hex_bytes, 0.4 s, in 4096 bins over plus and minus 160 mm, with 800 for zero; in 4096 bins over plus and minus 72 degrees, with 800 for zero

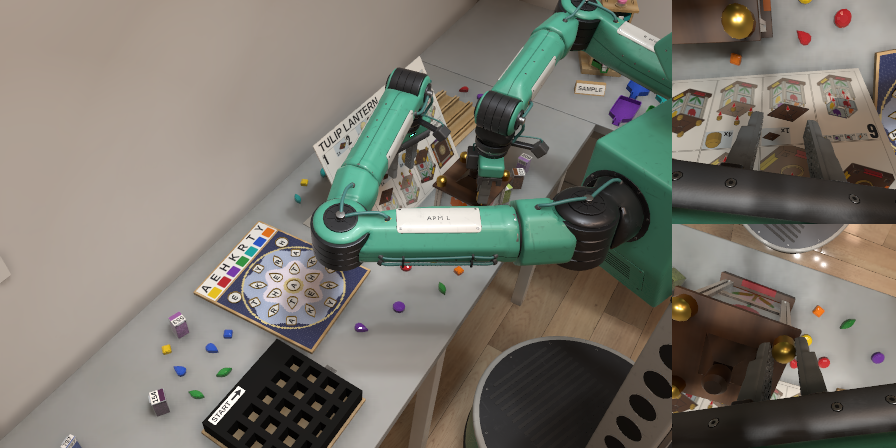R 301 983 1012, 1 100 0, -13 0 -99, 22. L 136 993 1105, -1 100 -1, -78 -1 -63, 40. Base. Camera 1176, -1 73 68, 100 1 0

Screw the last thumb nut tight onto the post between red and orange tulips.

80280687C800800800FFF800800800800800800A38800800800
